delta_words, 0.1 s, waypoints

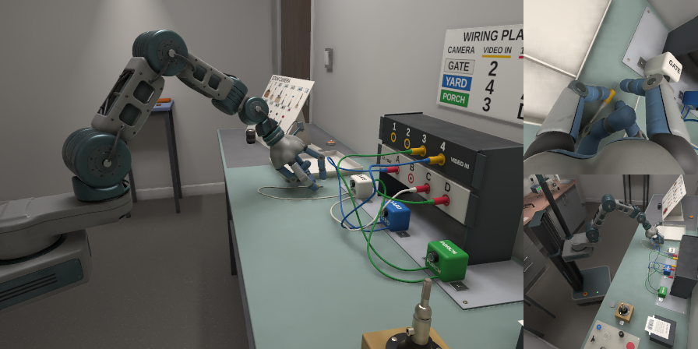R 132 371 949, 61 79 -4, -6 0 -100, 21, tips 0 -16 155, 34 0 157, 0 24 159, 24 0 98. Base. Camera 393, -1 34 94, 100 3 0

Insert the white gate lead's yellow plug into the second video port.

R left 2 up 7 away 1 tipaway 1 tipleft 16 close 1t500496502i500500500m500497498r500500500 B500500501
